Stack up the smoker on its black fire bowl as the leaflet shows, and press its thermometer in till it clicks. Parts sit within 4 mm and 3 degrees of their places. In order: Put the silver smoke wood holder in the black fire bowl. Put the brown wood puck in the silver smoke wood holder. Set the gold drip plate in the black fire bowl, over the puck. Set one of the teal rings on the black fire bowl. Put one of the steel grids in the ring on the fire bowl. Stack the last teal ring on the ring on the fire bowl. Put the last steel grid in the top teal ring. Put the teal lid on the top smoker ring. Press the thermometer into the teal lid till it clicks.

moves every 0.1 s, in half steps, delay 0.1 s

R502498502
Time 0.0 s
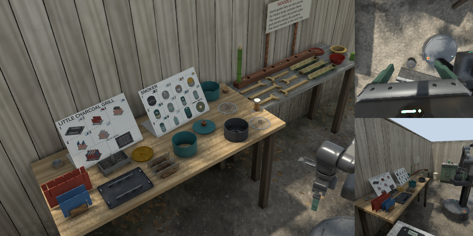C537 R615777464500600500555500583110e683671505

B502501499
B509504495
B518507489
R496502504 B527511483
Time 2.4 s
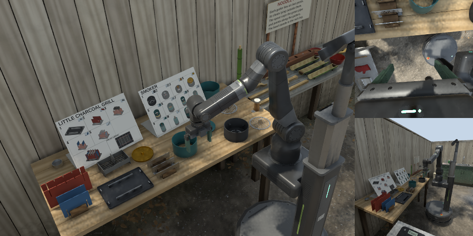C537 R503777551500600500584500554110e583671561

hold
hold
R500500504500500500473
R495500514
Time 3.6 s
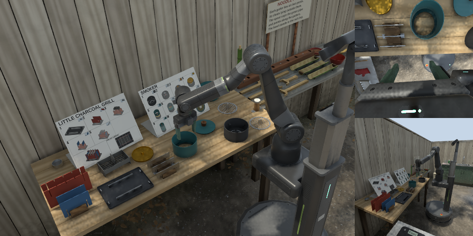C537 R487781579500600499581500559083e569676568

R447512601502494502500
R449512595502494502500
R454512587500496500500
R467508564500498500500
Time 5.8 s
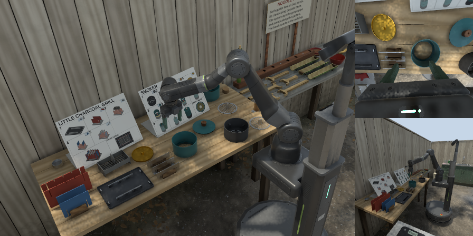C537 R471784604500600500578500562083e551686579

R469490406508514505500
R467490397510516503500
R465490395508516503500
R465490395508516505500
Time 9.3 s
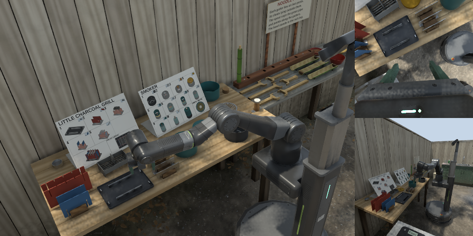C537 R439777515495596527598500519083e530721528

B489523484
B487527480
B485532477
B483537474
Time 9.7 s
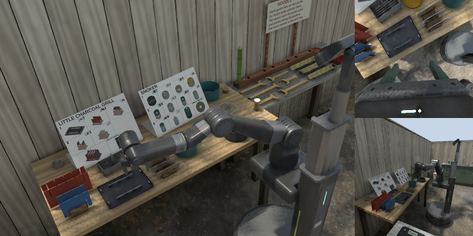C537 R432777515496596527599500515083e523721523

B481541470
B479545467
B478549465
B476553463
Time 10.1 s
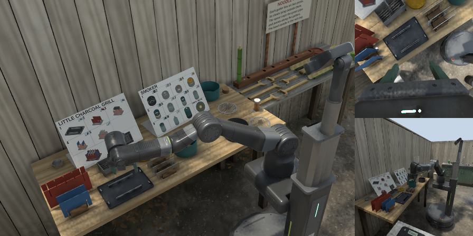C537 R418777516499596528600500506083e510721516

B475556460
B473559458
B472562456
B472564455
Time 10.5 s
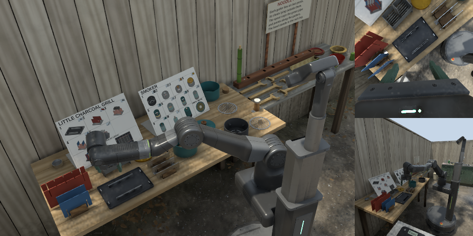C537 R400777518502596528600500494083e491721508

B471566453
B470567452
B470569451
B470569451
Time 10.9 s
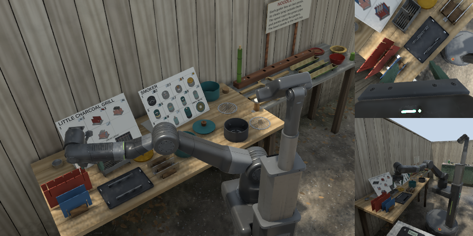C537 R379777524506596527598500481083e468721502

B470570451
B469569451
B470569451
B470568452
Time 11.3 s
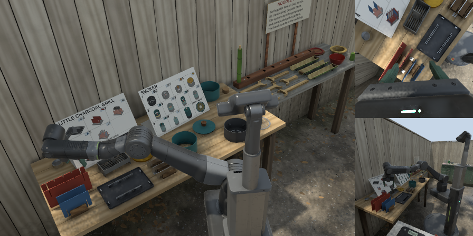C537 R355777535510596526594500465083e436721498

B471566453
B471564454
B472562455
B473560457
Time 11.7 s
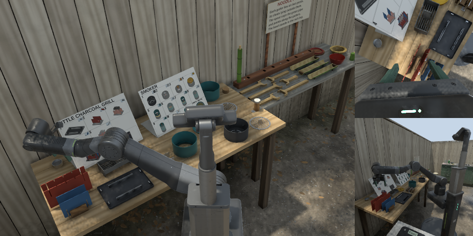C537 R339777546513596524589500454083e418720499

B474558459
B476554462
B477550464
B479547467
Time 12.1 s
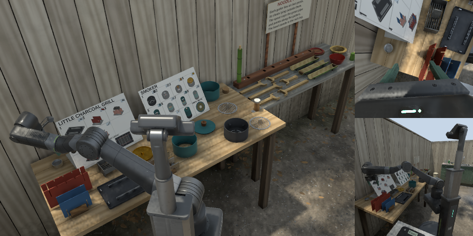C537 R324777558516596523582500443083e397720502

B480543469
B482538473
B484533476
B487529479
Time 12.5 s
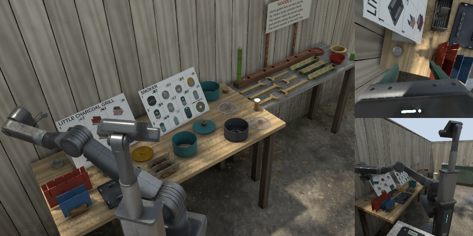C537 R314777569518596521577500436083e381720506

B489525482
B491520486
B493514490
B495508494
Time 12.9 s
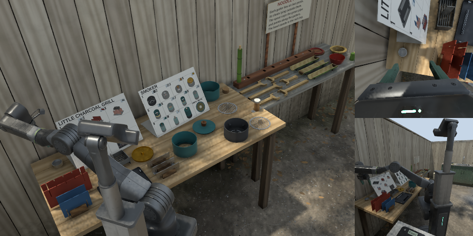C537 R308777576519596520573500432083e372720509

B498504497
hold
hold
hold
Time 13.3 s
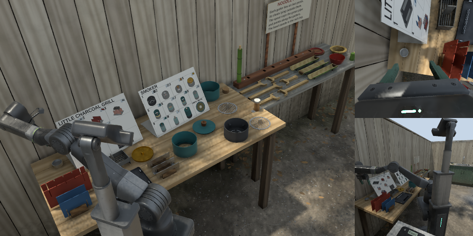C537 R307777577519596520572500431083e370720510

hold
R502510504500496500500
R499522510498492502500
R497544518496486502500
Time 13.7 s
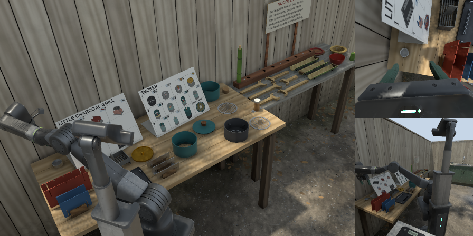C537 R307779578519596520574500432083e370721510

R492562528496478502500
R490580533494472504500
R489586537494470504500
R491590537494470504500
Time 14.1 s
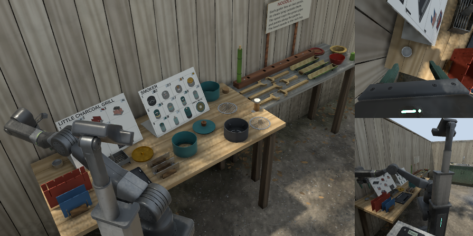C537 R305793584514597519584498446083e369726514

R489590535494470504500
R492590531494470506500
R496592530494470506500
R498586524496470504500
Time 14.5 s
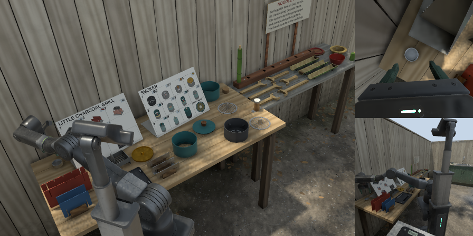C537 R303813591507598516594499465083e367738520

R501578516496474504500
R501556508496482504500
R504534506498490502500
R502514502500494500500
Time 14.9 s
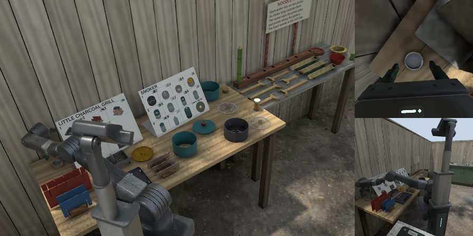C537 R302827595503599514598500481083e366747524

hold
hold
hold
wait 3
R502510498
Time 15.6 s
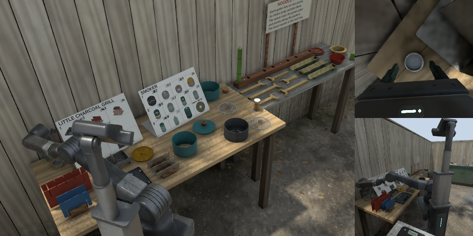C537 R302829595503599514599499483083e366748525

R504520498500500502500
R504528500
R504524500
R502516498
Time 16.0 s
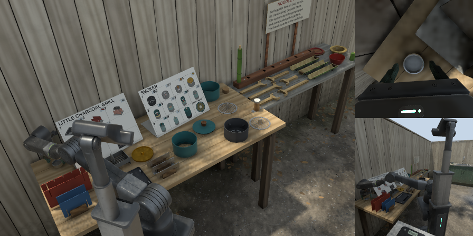C537 R303833595502599514599500483083e366749525

hold
hold
R502496498500500500460
R502498498500500500460
R502498498500500500460
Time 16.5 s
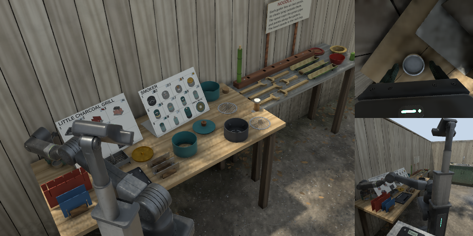C537 R303834595502599514599500483083e366750525

R502498498500500500460
R502498500500500500490
R502498500500500500490
R502498498500500500490
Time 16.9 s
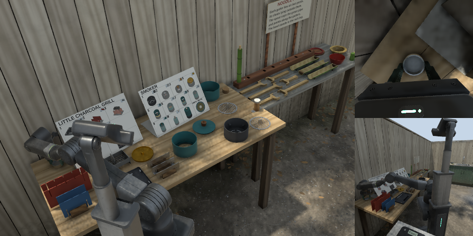C537 R303834595502599514599500483057e366751525

hold
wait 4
R502484498
R502466498
R507438492
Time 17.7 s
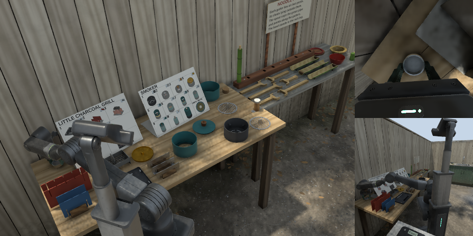C537 R303832595502599514599500483057e366750525

R513418483
R522404465
R534408450
R546416441500498500500
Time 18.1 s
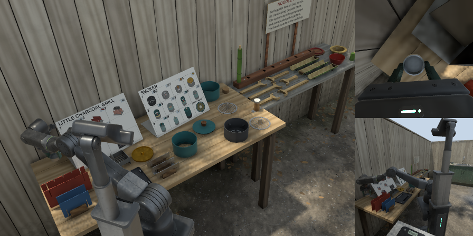C537 R306816590502599514599500483057e369736522

R558424440
R574436445
R586448452500498500500
R597462461
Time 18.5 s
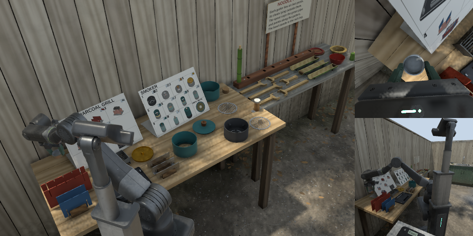C537 R319801579502599514599501484057e380710513

R604472469498498498500
R610486480498498498500
R611494488
R613500492500498500500
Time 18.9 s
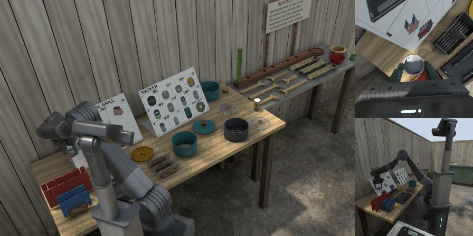C537 R341796573501599514599500486057e394693507

R613504494
R613506494
R613504494500498498500
R613504494
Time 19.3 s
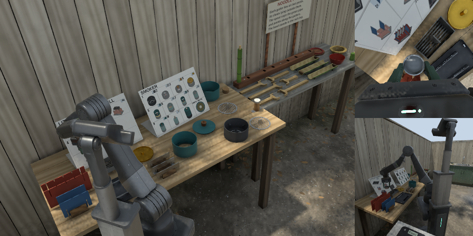C537 R365797572501599514599501487057e407684505

R613506494500498500500
R613506494500498500500
R613504494
R613504494500498498500
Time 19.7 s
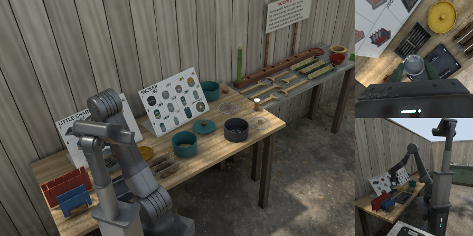C537 R389799571501599514599501489057e419678504

R613506494
R611506494500498500500
R611506494
R607504494500498498500
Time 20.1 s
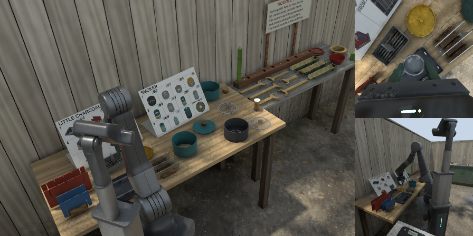C537 R412800570500599514600501490057e430675502

R597504495
R571502495
R544502497
R520500497
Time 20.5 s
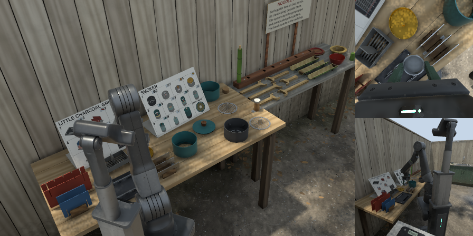C537 R430801570501599514600500491057e438673502

hold
hold
hold
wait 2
B501498502
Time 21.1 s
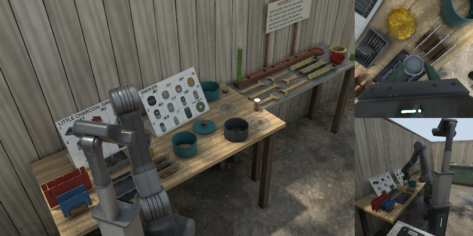C537 R431801569501599514600500491057e439673502

B504493505
B507488509
B509482513
B511478516
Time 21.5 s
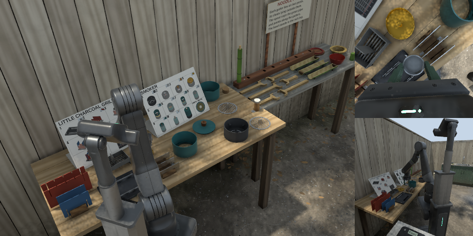C537 R433801570501599514600500493057e441673502

B514473519
R502498500 B517469523
B520464527
B522461530
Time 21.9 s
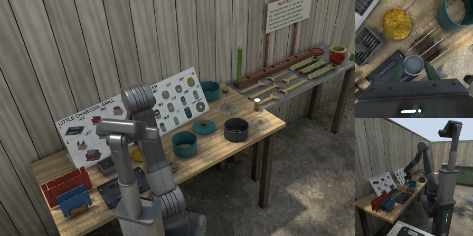C537 R440801570500599514600500499057e451673503

B524457532
B526453535
B528449538
B530446541
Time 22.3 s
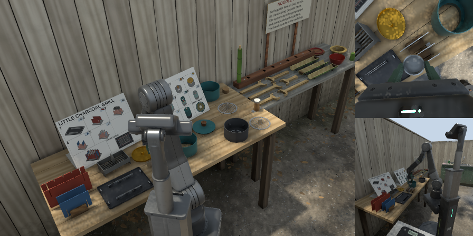C537 R449801571499599514600500509057e466673506

B531444542
B533442544
B535440546
B536437547
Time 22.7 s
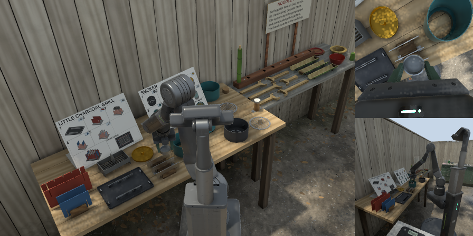C537 R462801574497599514598500522057e486673511

B536436548
B537435549
B538435550
B538434550
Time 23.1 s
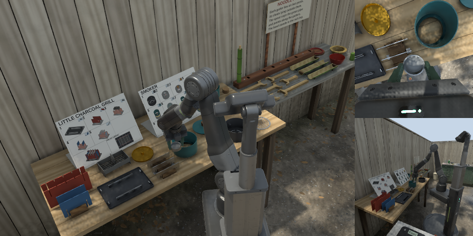C537 R475801580495599513594500535057e509673521

B538434550
B537434549
B537435549
B536437548
